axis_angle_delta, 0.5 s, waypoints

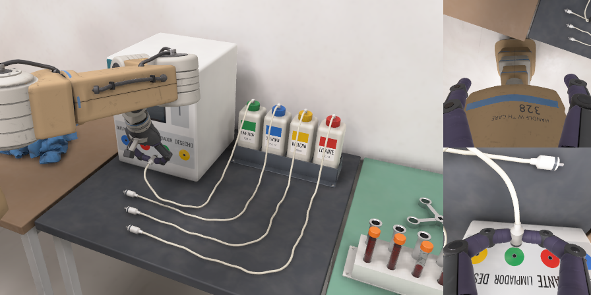R 482 -365 79, 33 -10 -94, 29 96 0, 9, tips 0 -13 129, 0 12 129. L 282 -31 493, 0 0 -100, 0 -100 0, 126, tips 0 75 146, 0 -74 147. Camera -465 -602 695, 86 5 -51, 7 -100 2

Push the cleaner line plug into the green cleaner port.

right position: 0.9 -0.3 -0.4; rotation: 0.02 0.02 -1.00 3.0; gripper: 0.0; thumb: 0.0 0.7 -0.4; index: 0.0 -1.3 -0.7
left position: 0.0 0.0 0.0
